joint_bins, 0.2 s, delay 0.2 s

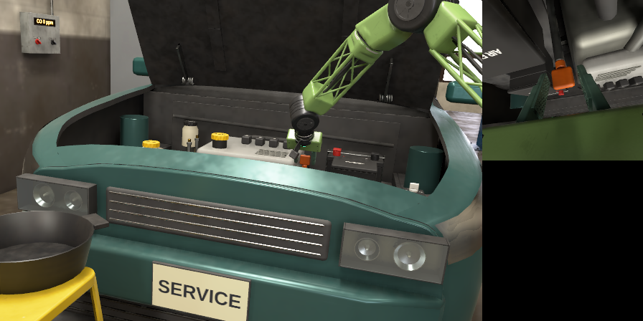R joints 0 46 91 -63 35 106, 1022 -130 821, 36 -51 -78, 82 57 0, 50. Torso joints 492. Base. Camera -15 1032 1193, 74 -62 -24, -63 -78 6

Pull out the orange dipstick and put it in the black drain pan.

128 128 128 128 128 128 25 128 128 128 128
